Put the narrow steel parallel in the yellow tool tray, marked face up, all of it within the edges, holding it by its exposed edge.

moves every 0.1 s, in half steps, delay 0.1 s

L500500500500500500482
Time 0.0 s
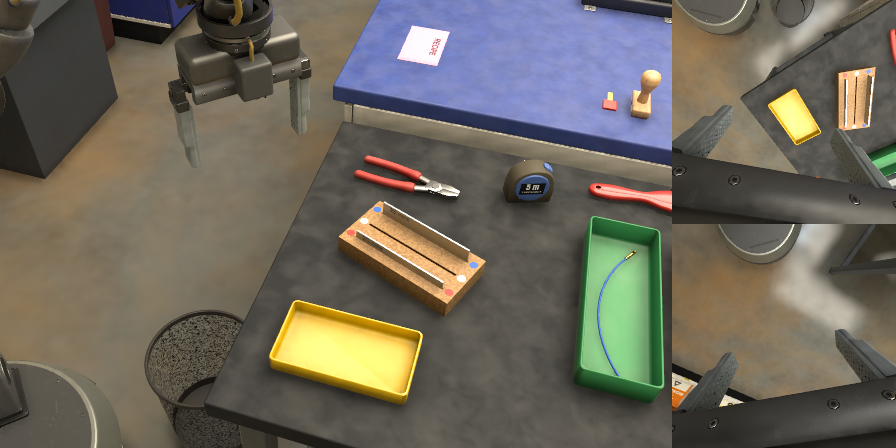C545 R385621321500600500588500547110e318547333 L476618398500600500588500547110e439546451

L508504504
L519512507500498500465
L541526515500494500500
L566542522500490500474
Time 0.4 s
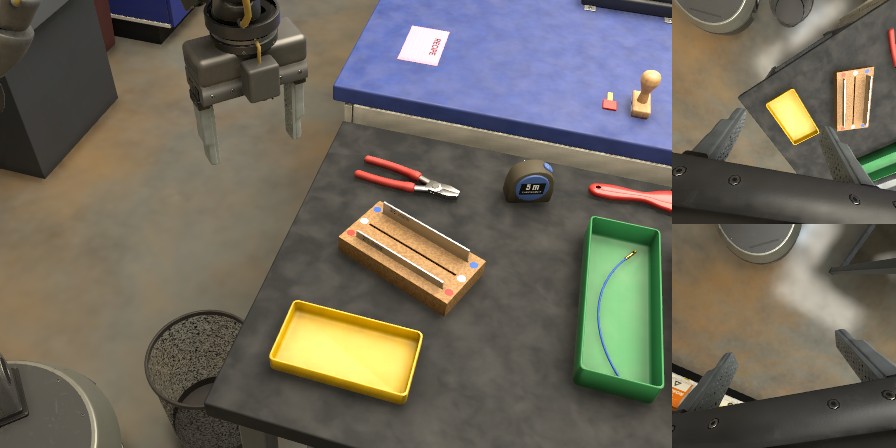C545 R385621321500600500588500547110e318547333 L480620399500600500588500548075e441548451

L584556528500488500500
L592564532500488500479
L591570533500486500500
L590574531500484497479
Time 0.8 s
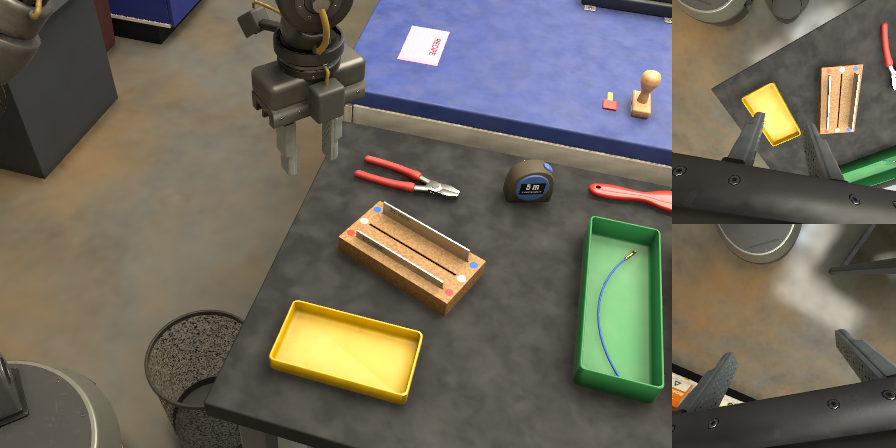C545 R386621321500600500588500547110e318547333 L497632405499600500583501555040e451556448

L586580530500484497500
L583584527500484497500
L576592527500482500500
L569598523499480498500
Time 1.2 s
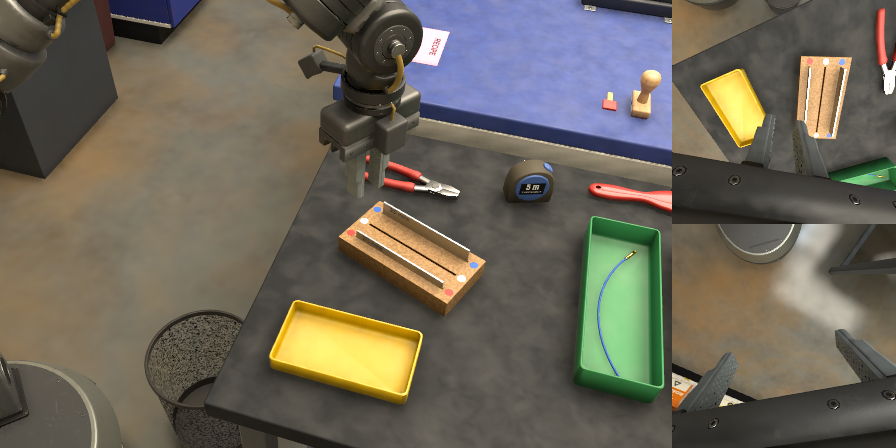C545 R385621321500600500588500547110e318547333 L513649411499600500576501565022e461567445

L555600519500480497500
L543602513500478497500
L526588509500480497500
L514568504499486498500
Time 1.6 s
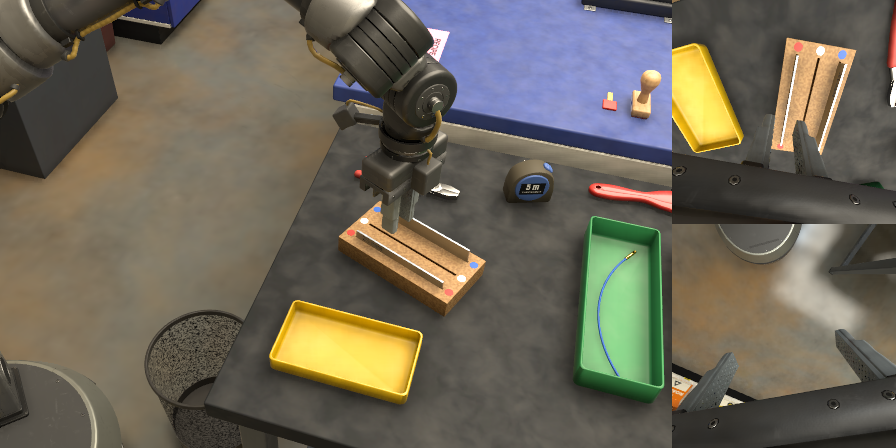C545 R386621321500600500588500547110e318547333 L522670415500600500566500575022e469580444

L504538499499492498500
hold
hold
L499498498
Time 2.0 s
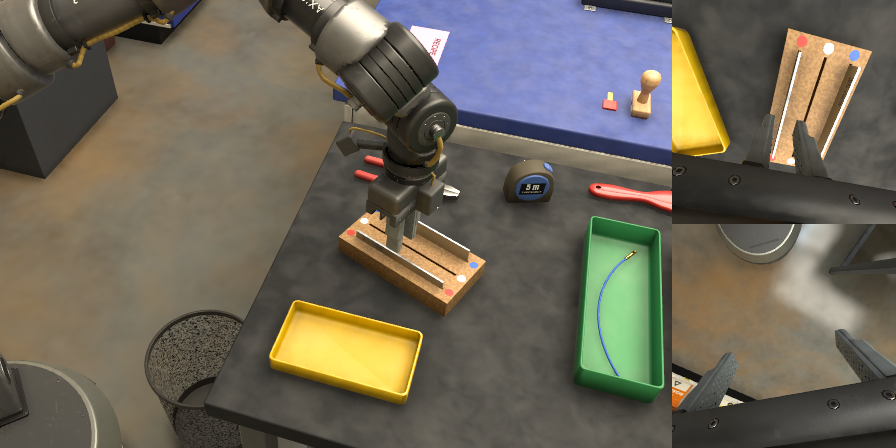C545 R385621321500600500588500547110e318547333 L523673414500600500564500577022e470583444

hold
L500504500
L501518502
L501534502
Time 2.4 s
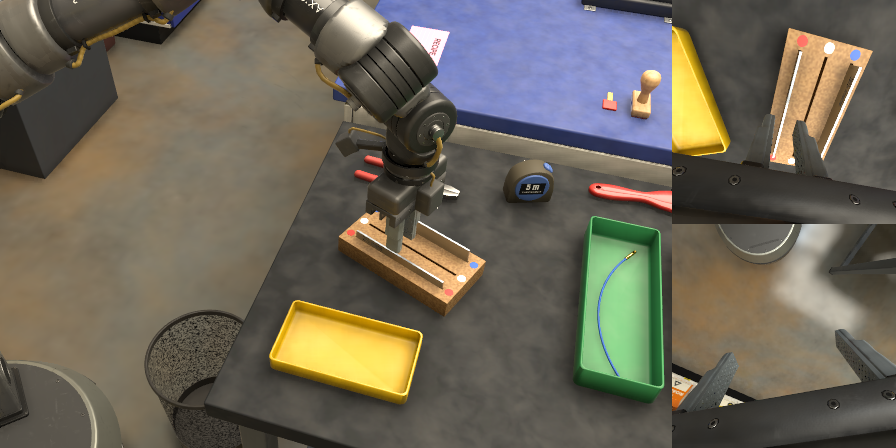C545 R385621321500600500588500547110e318547333 L523674414500600500564500577022e470584444

L501538502
L500534500
L500526500
L497520500
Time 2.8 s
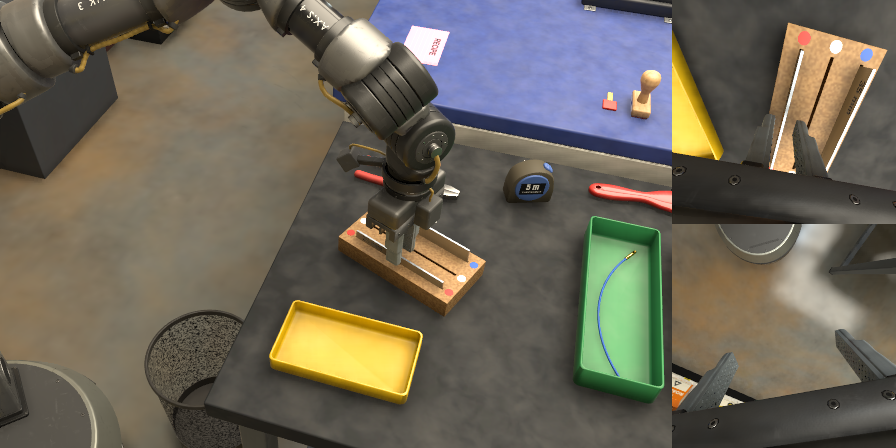C545 R386621321500600500588500547110e318547333 L523681415500600500564500577022e472588445

L499510498
hold
hold
L500498500500500500478
hold
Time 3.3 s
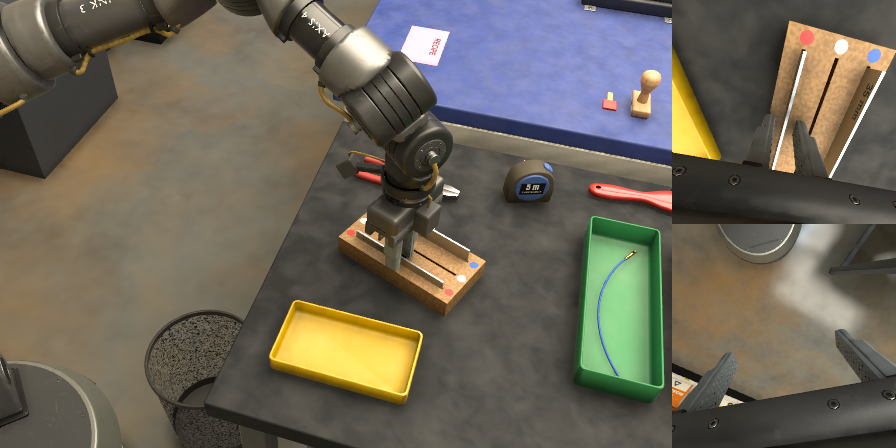C545 R385621321500600500588500547110e318547333 L523683414500600500564500577022e472589445

L500500500
hold
hold
hold
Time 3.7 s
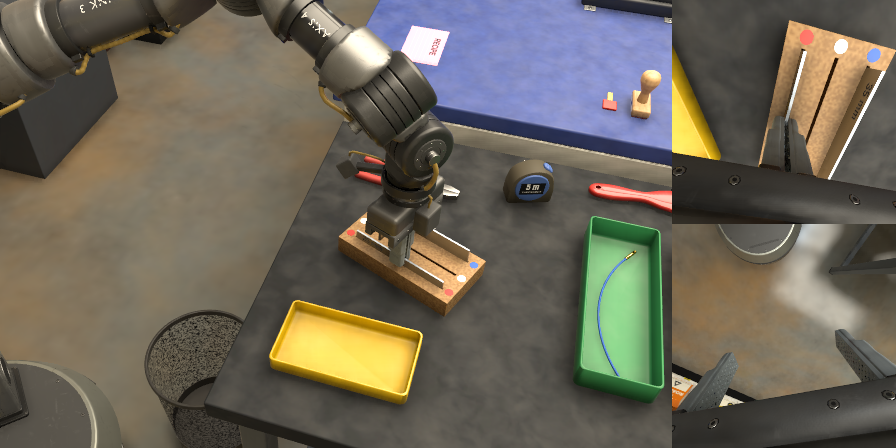C545 R385621321500600500588500547110e318547333 L523683414500600500564500577002e472589444

hold
hold
L498490501
L498478501
L500464500
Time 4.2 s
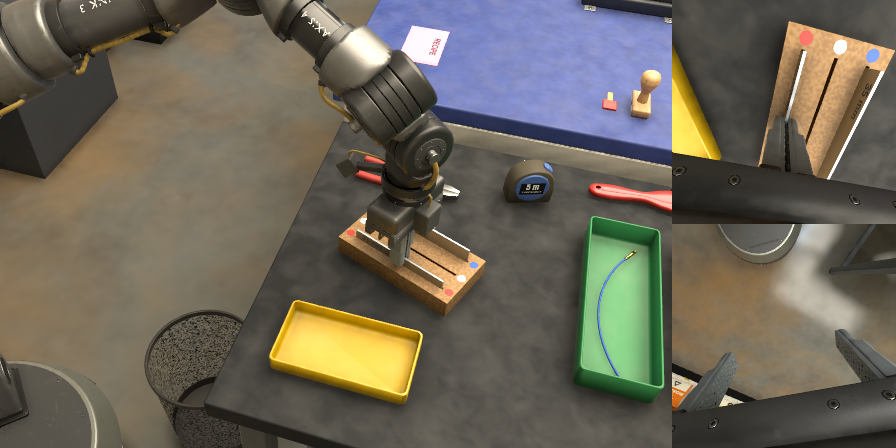C545 R386621321500600500588500547110e318547333 L523681415500600500564500577002e472588445

L499458498498500501500
L496456495492494506500
L492458488485488513500
L491466477477484517500
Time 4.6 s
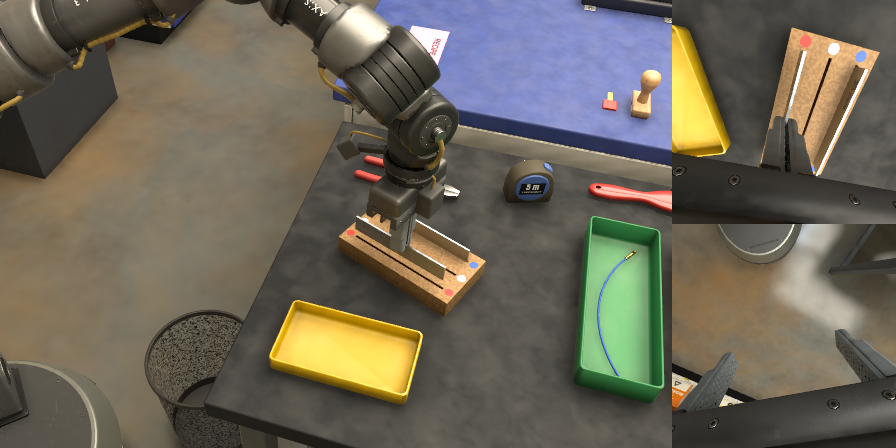C545 R385621321500600500588500547110e318547333 L522673413496600495561506579002e471585445

L484476466474482519500
L475486453472482519500
L469492442472482519500
L464498433470482517500
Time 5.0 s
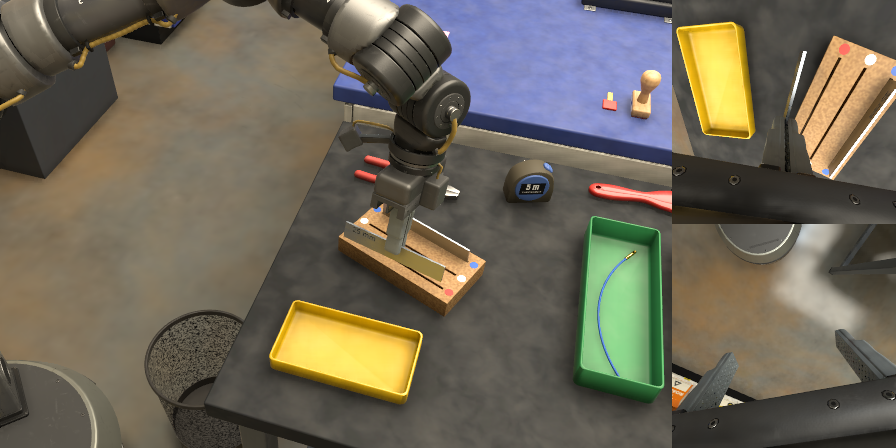C545 R385621321500600500588500547110e318547333 L517670403485595473547531583002e471588450

L461504426470480515500
L457510418470480515500
L456516414468482514500
L457524418468482514500
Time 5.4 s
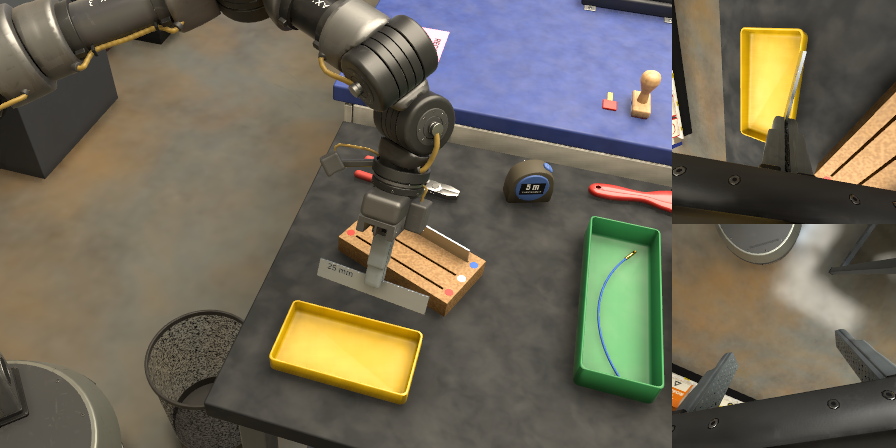C545 R385621321500600500588500547110e318547333 L510672389481587455534549580002e472600458

L462530427469482510500
L470530447475486508500
L483526467483492504500
L494518487
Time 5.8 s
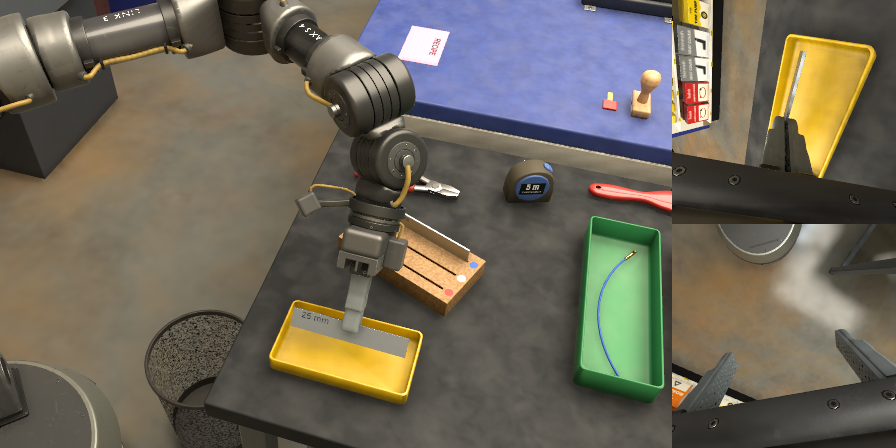C545 R386621321500600500588500547110e318547333 L504677379481577439523563574002e472615465

L498508494498498501500
hold
hold
hold
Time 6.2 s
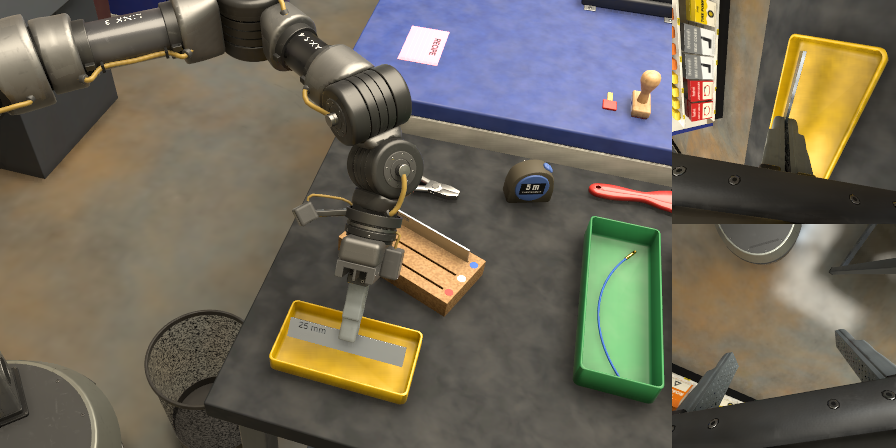C545 R385621321500600500588500547110e318547333 L504679378481577439522564573002e472616465

L500514503
L500528503
L498534501
L500528500
L500520500499500498500
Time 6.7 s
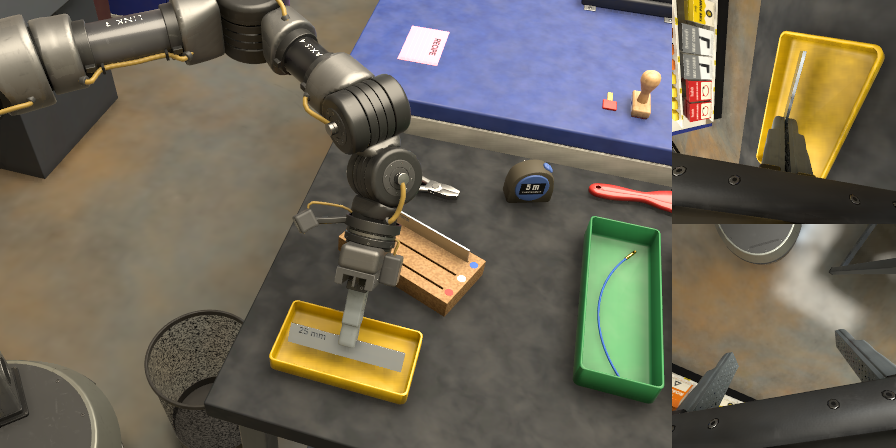C545 R386621321500600500588500547110e318547333 L504684378481577439522564573002e472616464

L500514500
L497510500
L498508501
L500504500
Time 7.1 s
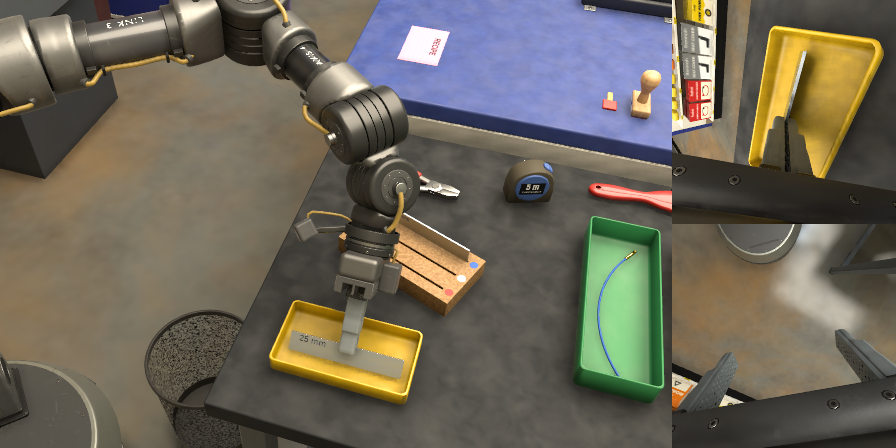C545 R385621321500600500588500547110e318547333 L504687378481577438523564573002e472618465

hold
hold
hold
L499500498500500500512
